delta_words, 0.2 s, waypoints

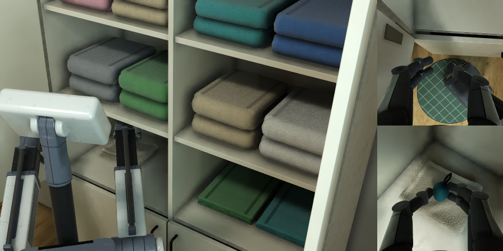R -232 1087 1736, -3 78 62, 100 -3 9, 25, tips 0 -21 146, 12 21 146, -12 21 146. L -467 1079 1489, 20 93 31, 84 0 -54, 26, tips 0 22 145, 12 -21 147, -12 -21 147. Camera 2026, 1 51 86, 100 -2 0

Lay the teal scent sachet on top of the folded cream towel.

R left 2 down 19 away 8 tipnear 5 tipright 1 close 15t500507498i500491497m500498499 L right 0 tipaway 0t500500500i500500500m500500500
